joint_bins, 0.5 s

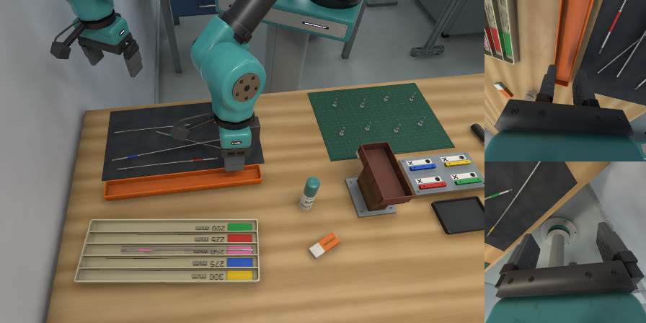R joints -7 43 91 -26 52 24, 688 -225 131, 0 0 -100, 0 -100 0, 94. L joints -14 59 75 -34 46 -25, 789 101 65, 17 4 -98, -86 -48 -17, 29. Camera 1127 255 605, -52 -21 -83, -37 93 0

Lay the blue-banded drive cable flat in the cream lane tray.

128 128 128 128 128 128 255 117 118 165 149 127 148 80
